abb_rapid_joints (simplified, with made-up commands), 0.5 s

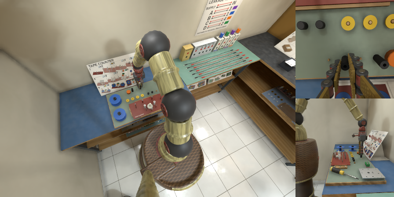R joints 7 26 33 85 0 35 0, 615 -67 866, 0 -1 -100, 10 99 -1, 15. Torso joints 254. Camera 37 160 1728, 43 -23 -87, -47 -88 0
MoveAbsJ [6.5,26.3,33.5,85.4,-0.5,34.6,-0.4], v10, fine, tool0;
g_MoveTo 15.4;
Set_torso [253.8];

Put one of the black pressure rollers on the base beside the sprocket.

MoveAbsJ [6.3,21.1,33.2,89.2,-0.3,36.2,-0.3], v100, fine, tool0;
g_MoveTo 9.8;
